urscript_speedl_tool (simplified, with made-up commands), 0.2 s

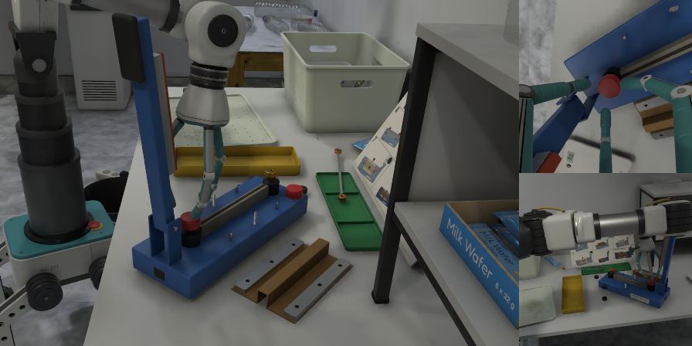R -98 458 769, -13 98 -18, 99 11 -12, 45, tips 0 -29 199, 25 14 200, -25 15 199. Base. Camera 1282, 2 45 89, 100 -4 0

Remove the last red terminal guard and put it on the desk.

speedl(in_tool([0.011, 0.009, 0.056, 0.00, -0.02, 0.01]), a=5)
rq_move(189)
set_thumb([0.000, 0.000, 0.000])
set_index([0.000, 0.000, 0.000])
set_middle([0.000, 0.000, 0.000])
set_base([0.000, 0.000, 0.00])
